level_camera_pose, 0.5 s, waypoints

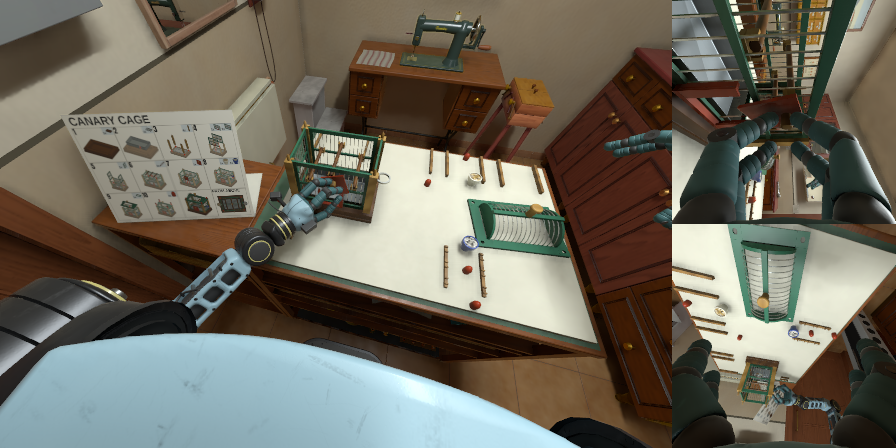R 540 301 280, -44 89 10, -5 9 -99, 112, tips 19 -79 123, 19 79 122, -19 79 123, -19 -79 123. L -9 418 363, 73 1 69, 4 -100 -2, 11, tips 19 14 131, 19 -13 131, -19 -16 131, -19 16 131. Base. Head 14 57. Camera 562, 0 84 54, 100 0 0
R635575320456589510495509401112t500500500i500500500m500500500r500500500 L498605341573501569504400498011t500500500i500500500m500500500r500500500 B500500500 E500500

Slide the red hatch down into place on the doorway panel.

Rt500499499i500501500m500499501 L498604341573501569504400498015t500502500i500498500 E499500
